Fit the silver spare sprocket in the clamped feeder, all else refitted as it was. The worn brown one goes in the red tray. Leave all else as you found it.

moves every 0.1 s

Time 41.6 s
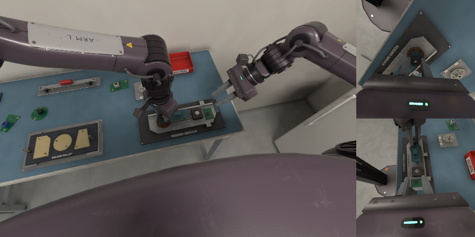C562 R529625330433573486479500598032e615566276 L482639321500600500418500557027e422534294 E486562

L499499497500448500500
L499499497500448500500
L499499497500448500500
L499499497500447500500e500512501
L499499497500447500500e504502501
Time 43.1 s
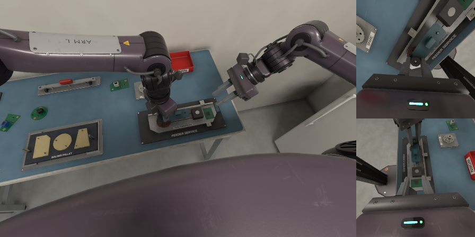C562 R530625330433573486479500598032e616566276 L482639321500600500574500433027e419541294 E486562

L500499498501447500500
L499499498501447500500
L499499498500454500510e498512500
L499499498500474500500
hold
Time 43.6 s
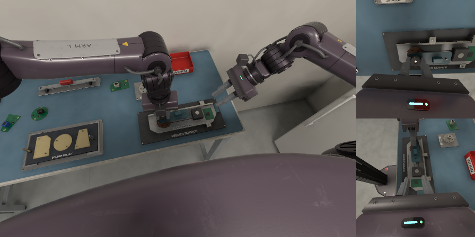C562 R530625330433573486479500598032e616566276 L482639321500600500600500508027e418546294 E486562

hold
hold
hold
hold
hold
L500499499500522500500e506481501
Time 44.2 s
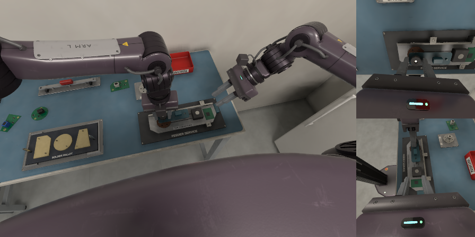C562 R530625330433573486479500598032e616566277 L482639321500600500599500510037e418546294 E486562

L499499499500545500500
L499499499500553500500e509482501
L499500499500553500500
L499500499500553500500
L499499499500553500500
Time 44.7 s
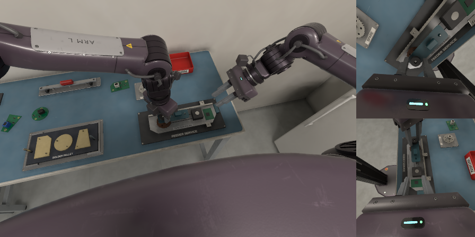C562 R530625330433573486479500598032e615566277 L482640321500600500574500433037e422537295 E486562

L499499499500553500500
L499499498500553500500
L500499498500553500500
L500499499500552500500e512483498
L499499499500552500500
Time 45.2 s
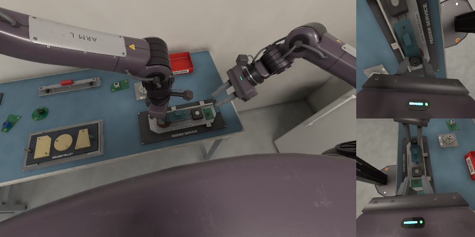C562 R530625330433573486479500598032e616566277 L482639321500600500472500404037e426528294 E486562

L499499499500553500500
L499499499500553500500
L499499499500553500500e515485497
L499500498500553500500
L499499498500552500500e507495499
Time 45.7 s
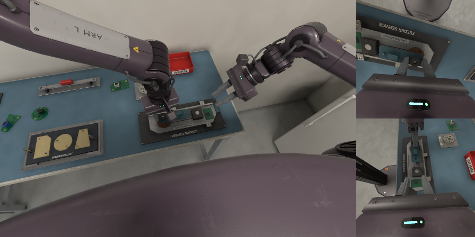C562 R530625330433573486479500598032e616566277 L482639321500600500403500474037e433520292 E486562

L499499499500553500500e501500500
L499499500500553500500e500502501
L499500499500553500500e500503501
L500500499500553500500e502500500
L500499498500552500500e503500500
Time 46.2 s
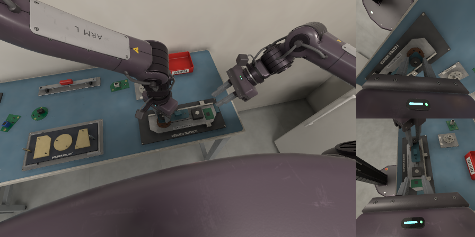C562 R530625330433573486479500598032e616566277 L482639321500600500427499568037e433519292 E486562

L500498498500553500500e500502501
L499499499499553500500e499503501
L499500499499553500500e503499500
L499500499500553500500e502499500
L499499499500553500500e500502501
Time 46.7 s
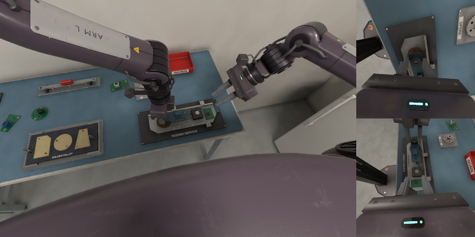C562 R530625330433573486479500598032e616566277 L482639321500600500519500598037e433519291 E486562

L499499498500553500500e502500500
L500499499500553500500
L499500499500553500500
L499500499500551500500
L499499498500544500500
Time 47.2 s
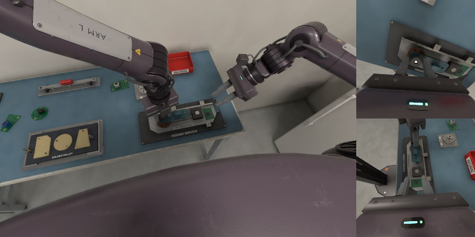C562 R530625330433573486479500598032e616566277 L482639321500600500593500536037e438515290 E486562

L500499498500538500500e521488494
L499499499500531500463e536482488
L498499499500517500500e530487490
L499499499500503500500
L500500499500482500500e482511509
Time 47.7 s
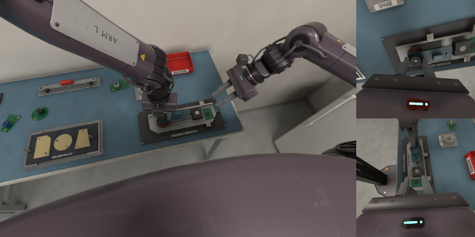C562 R529625330433573486479500598032e615566277 L482639321500600500600500493037e449508286 E486562

L499500499500461500500e467520514
L499500499500451499500e468523513
L499500499500448500500e471524511
L499500499501446500500
L498500499501446500500
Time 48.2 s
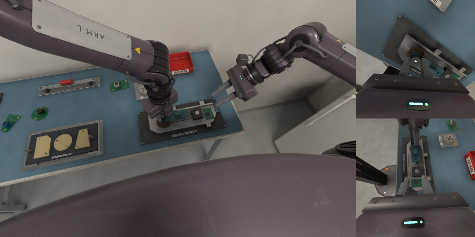C562 R529625330433573486479500598032e615566277 L482639321499600500576500565027e434519291 E486562

L498500498501447500500
L498500498501447500500
L498499498501446499500
L498499498501446500500
L498499498500447500500
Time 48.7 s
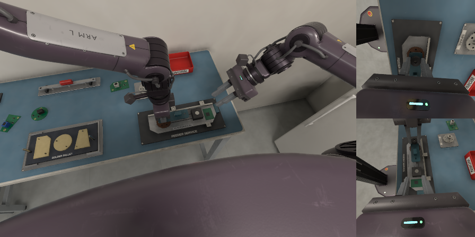C562 R529625330433573486479500598032e615566276 L482639321500600500474500597027e426528293 E486562

L498499498500447500500
L498499497501447500500e495515502
L498499497500447500500
L498499497500447500500e497510501
L499499497500447501500
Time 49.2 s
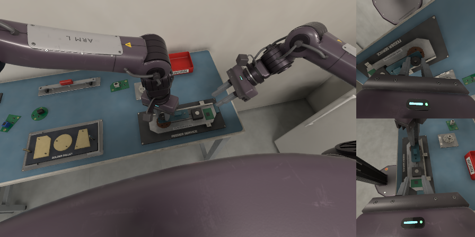C562 R529625330433573486479500598032e616566276 L482639321500600501404500529027e421535294 E486562

L499499497500447500500
L499499497500447500500
L499499497500447500500e501508501
L499499497500447500500e503503501
L499499497500447500500e503502501
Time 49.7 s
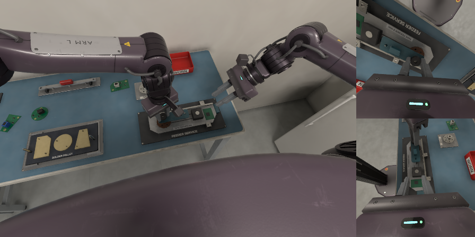C562 R530625330433573486479500598032e616566276 L482639321500600501425500434027e419541294 E486562

L500499497500447500500e503501501
L500499497500447500500e500500500
L500499497500447499500e502497500
L500499497500447500500e500499500
L500499498501447500500e503500501
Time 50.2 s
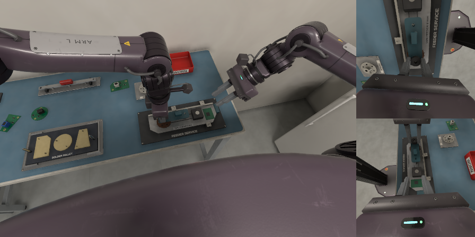C562 R530625330433573486479500598032e616566276 L482638321500600500516500401027e420540294 E486562

L500499498501447500500e502503501
L500499498501448500500e503500501
L500499498501447500500e500500500
L500499498501447500500
L499499498500447500500
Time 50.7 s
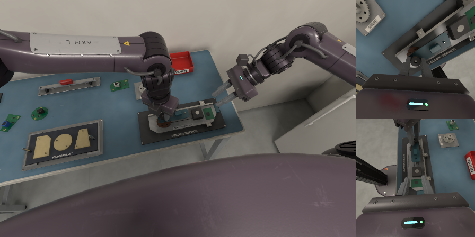C562 R530625330433573486479500598032e616566276 L482638321500600500592500462027e419542294 E486562

L499499498500449500500e500511500
L499498498500467500500
L499496499e501497500
L499497499500498500500e503494501
Le503498501
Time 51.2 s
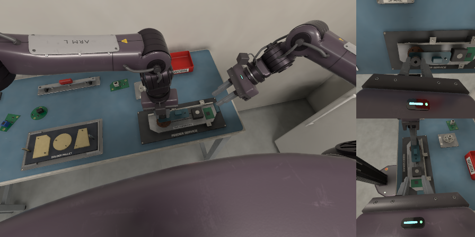C562 R530624330433573486479500598032e616565277 L482637321500600500599500510027e418543294 E486562

hold
hold
hold
hold
L499492498
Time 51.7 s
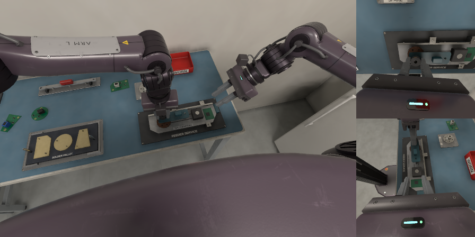C562 R530625330433573486479500598032e616566277 L482638321500600500599500511027e418544294 E486562

L498484498502501499500
L491477496505502494500
R498499498 L482472493508502490500
R491499496 L472478490510503487500
R483499495 L467488489512504486500
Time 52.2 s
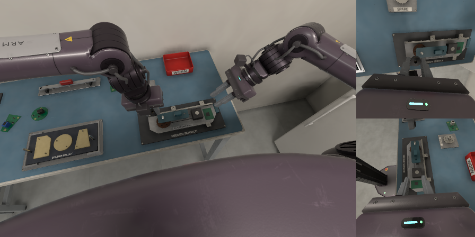C562 R527625330433573486479500598032e615567277 L473626318516598513598483505027e399540285 E486562

R470500493 L466495488512503486500e439508448
R459501490 L467498489512503486500e445511440
R453502489 L468500489512504486500
R453503489 L468500488511504486500
R462506491 L466500488511503486500
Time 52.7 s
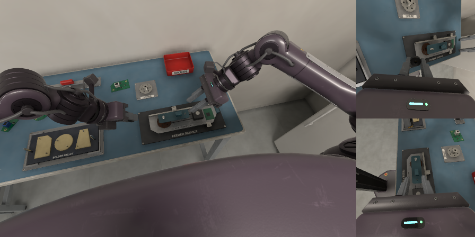C562 R505627325433573486479500598032e607579284 L456626313543585531590457492027e370547251 E486562

R473507493 L466499488511503487500
R485507495 L471499490509502490500
R494505498 L477500492507501493500
R500503500 L485500495504501496500
L492500497
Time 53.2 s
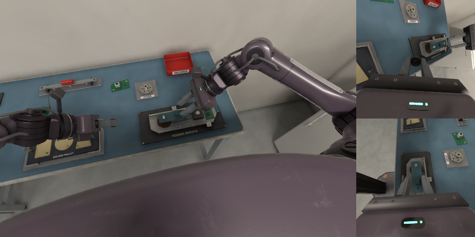C562 R499630325433573486479500598032e603584288 L443626309555573540583446483027e365550222 E486562

hold
L500500499500500500500
hold
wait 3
R500500500 L501499499
hold
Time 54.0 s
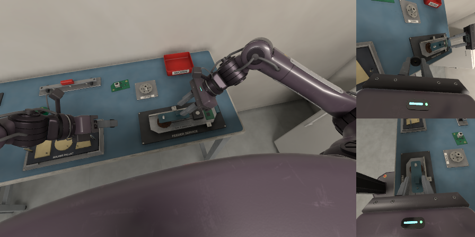C562 R499630325433573486479500598032e602584287 L442626309556573540583446483027e365550221 E486562

L501499500
R501499499
hold
R500500499
R498505499
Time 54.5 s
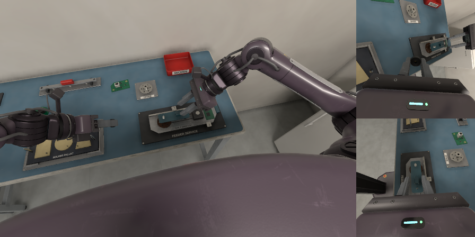C562 R499631325433573486479500598032e602584287 L443626309556573540583446483027e365550221 E486562

R496510499
R495514498
R495516498
R496512498
R498506498
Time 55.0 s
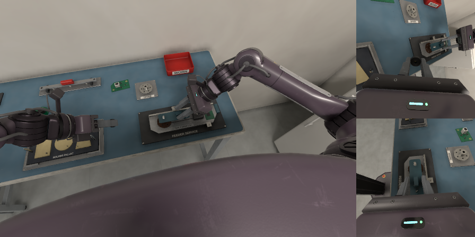C562 R496638324433573486479500598032e600587287 L443626309556573540583446483027e365550221 E486562

R499502499
hold
hold
R501500500500500500468
hold
hold
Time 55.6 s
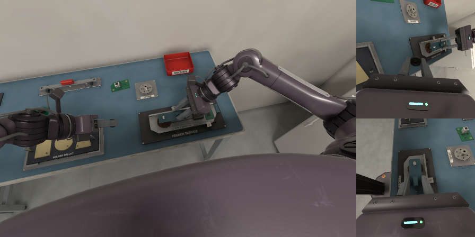C562 R496638324433573486479500598032e600587287 L443626309556573540583446483027e365550221 E486562

hold
hold
hold
R501498499
R501493499
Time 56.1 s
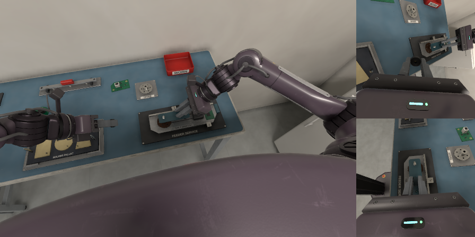C562 R496638324433573486479500598013e600587287 L443626309556573540583446483027e365550221 E486562

R501488499
R502485502
R505485506
R510493517
R515503527e498492511
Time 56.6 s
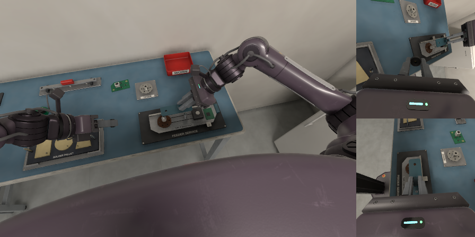C562 R499633330433573486479500598013e600585290 L443626309556573540583446483027e365550221 E486562

R518511534e496491513
R521515539e494489515 L501499499
R522517539e490490517
R522518538500501500500e488490518
R519519533e486491518
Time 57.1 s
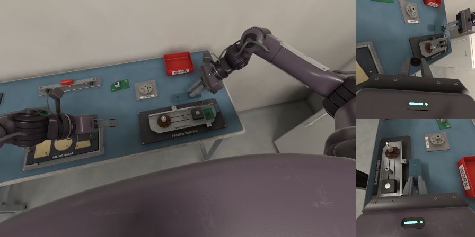C562 R510640349432572485479501598013e597578297 L443625309556573540583446483027e365550221 E486562

R516519528e485492517
R510517518e487496513
R505514508
R502510501
R501506499
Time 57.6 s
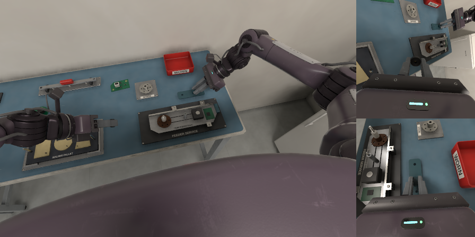C562 R515649358432572486480500598013e592577303 L443625309556573540583446483027e365550221 E486562

R500503498
hold
hold
R500500499500500500515
hold
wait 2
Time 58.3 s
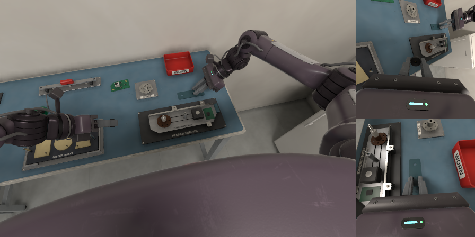C562 R515650358433573486480500598014e591577303 L443625309556573540583446483027e365550221 E486562

hold
hold
R500495499
R500489499
R498480496500504500500
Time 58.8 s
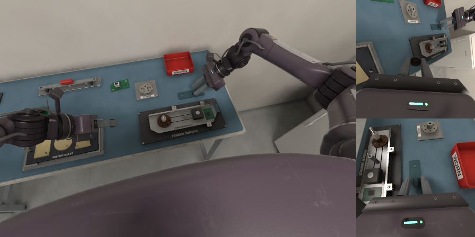C562 R514647358433573486481500598028e592576302 L443625309556573540583446483027e365550221 E486562

R495470491500509500500
R490468484500514500500
R484474476500517501500
R480483471500518501500
R479490470500518500500
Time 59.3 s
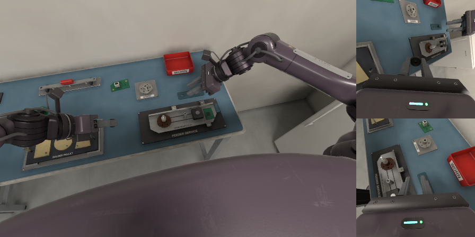C562 R506634347432573507510500600028e605575291 L443625309556573540583446483027e365550221 E486562

R479494471500518500508
R479495471500517501500
R479496470500517501500
R479496470500518500500
R478496468500518500500
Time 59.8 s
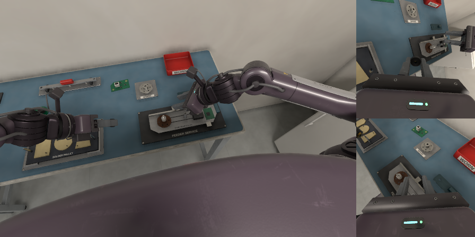C562 R494632331438573529543500590036e608577284 L443625309556573540583446483027e365550221 E486562

R478497468501517500500
R480499473501514500500
R484503480500510500500
R489506488500506500500
R494506495500503500500
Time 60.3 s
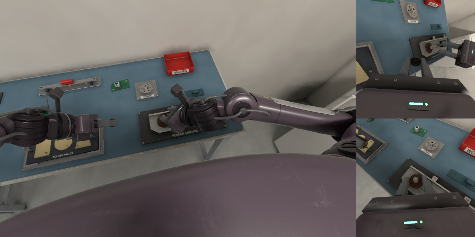C562 R485633321445572541560500580036e602587284 L443625309556573540582446483027e365550221 E486562

R498504498
hold
hold
R501500499
hold
R500503500
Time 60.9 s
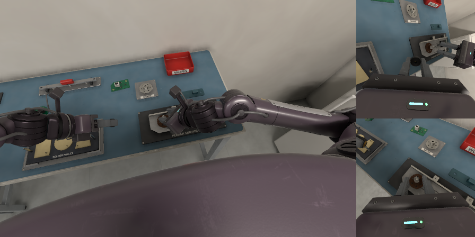C562 R484634320445572542561500580036e602588284 L443625309556573540582446483027e365550221 E486562

R498508502501501500500
R496512503
R495515504
R496514504
R498510502
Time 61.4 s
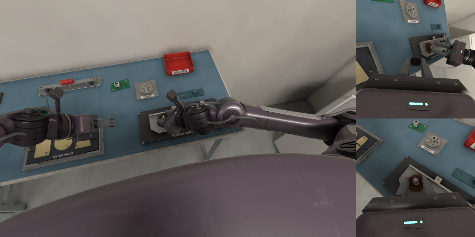C562 R482641323446572543561500579036e600591283 L443625309556573540583446483027e365550221 E486562

R499504500
R500501499
hold
hold
R501500500500500500464
hold
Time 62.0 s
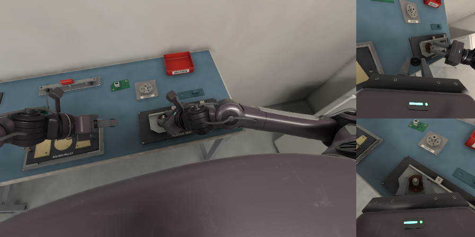C562 R482642323445572543561500579036e599592283 L443625309556573540582446483027e365550221 E486562

hold
hold
hold
R501499499
hold
hold
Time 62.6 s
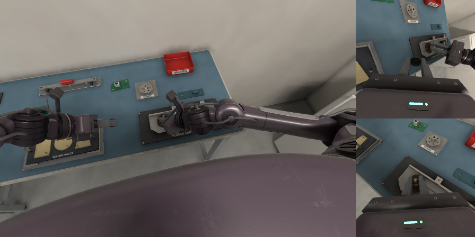C562 R482642323445572543561500579016e599592283 L443625309556573540583446483027e365550221 E486562

R501496499
R501491499
R500484499
R500478499
R501479504500501501500
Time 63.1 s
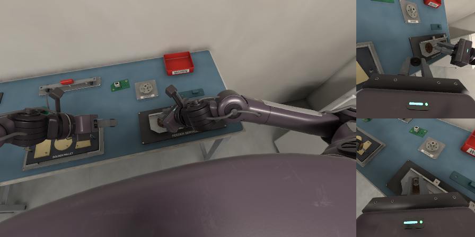C562 R482636323445572543561500579016e599591285 L443625309556573540582446483027e365550221 E486562

R503488513500502500500
R504499524500503500500
R504509534500506500500
R505515541500508500500
R505519543501508500500
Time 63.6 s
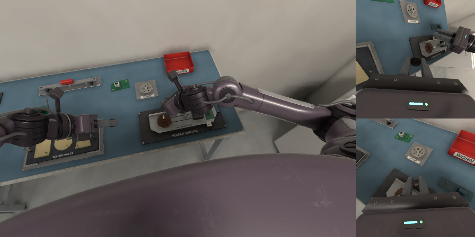C562 R484637338449572547568500573016e596591288 L443625309556573540583446483027e365550221 E486562

R506521541501507500500
R505521535500506500500
R504519526500505501500
R503516514501503501500
R502513505501502500500
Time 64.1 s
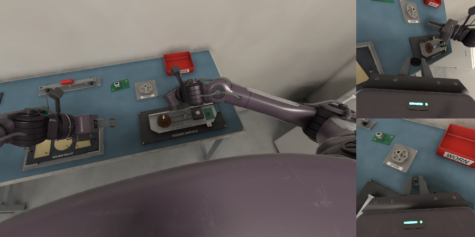C562 R486649355454572553575500566016e591594290 L443625309556573540583446483027e365550221 E486562

R501508500
R500504499
hold
R501500499
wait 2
R501499499500500500516
hold
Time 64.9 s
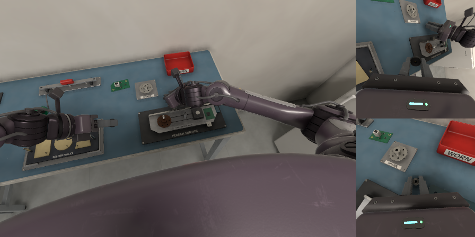C562 R486651355455572553576500565016e591595290 L443625309556573540583446483027e365550221 E486562

hold
hold
hold
hold
hold
hold
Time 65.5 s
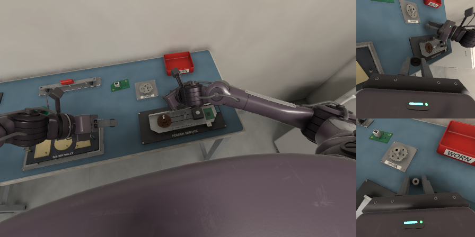C562 R486650355455572553576500565032e591595290 L443625309556573540582446483027e365550221 E486562

R501496499
R501491499
R501482497500499500500
R500472492500497501500
R501469482500495501500
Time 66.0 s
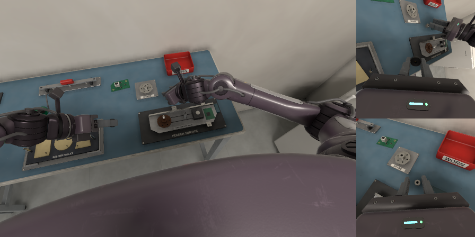C562 R486641353453571552574500567032e592593290 L443625309556573540582446483027e365550221 E486562

R502473468500494501500
R502480458501493501508
R502488453501493501500
R502494454501493501500
R501497456500494501500
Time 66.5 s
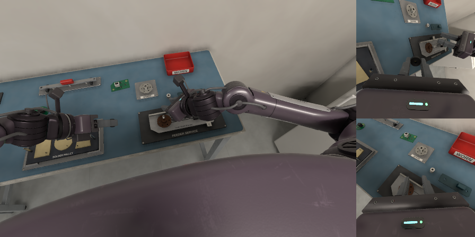C562 R486633330445570546565500576040e601587285 L443625309556573540582446483027e365550221 E486562

R500500464500495500500
R499504475500497500500
R498506486500498501500
R498506494
R499504498
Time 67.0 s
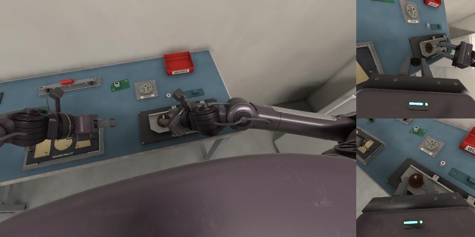C562 R485636320443570544561500579040e604587281 L443625309556573540583446483027e365550221 E486562

hold
R501500499
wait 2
R499505501
R496512503
R494517504501500499500
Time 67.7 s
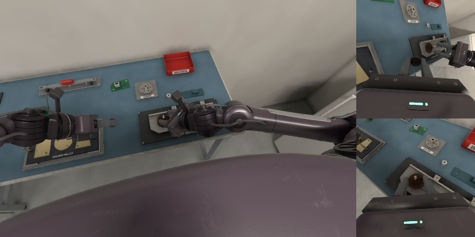C562 R484640321443570544561500579040e603589281 L443625309556573540583446483027e365550221 E486562

R494518504
R496513503
R497507501
R499503500
hold
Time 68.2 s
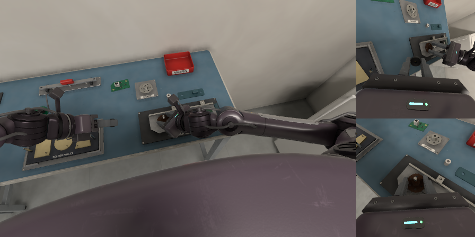C562 R482645323444570544561499579040e600592281 L443625309556573540583446483027e365550221 E486562

hold
R501500499500500500460
hold
hold
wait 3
R501498499
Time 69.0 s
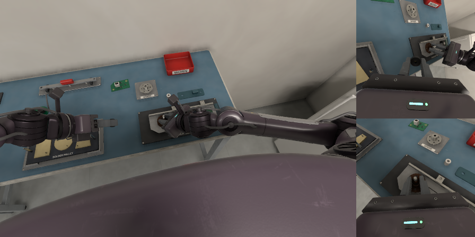C562 R482645323444570544561499579021e600592281 L443625309556573540583446483027e365550221 E486562

R501493499
R501487499
R501479499
R501473500
R501473502
